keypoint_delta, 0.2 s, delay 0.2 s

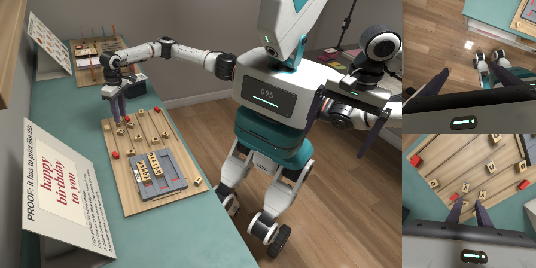R -322 706 965, 0 100 -1, -30 -1 -95, 38. L 366 444 538, 0 100 0, -77 0 64, 128. Base. Camera 779, 3 63 77, 100 -5 0

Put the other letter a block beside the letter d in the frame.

R488517515497500502503501500 L500500500500500500500500500 B500500500
